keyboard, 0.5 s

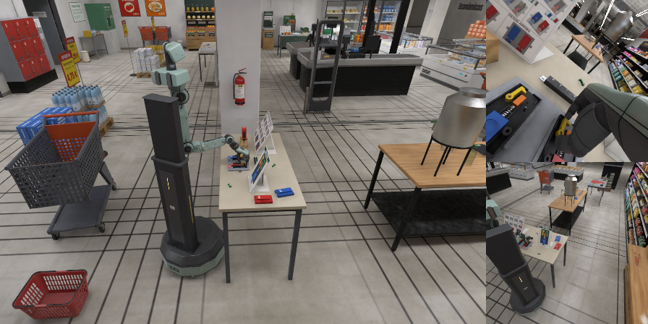R -1 1231 2019, -2 100 -1, 100 2 7, 23, tips 20 27 149, 20 84 150, 8 54 76, -13 52 68. Base. Camera 2133, 0 52 85, 100 0 0

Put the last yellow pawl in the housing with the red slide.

> f1 x15 thumb 0 -1 0 index 0 1 0
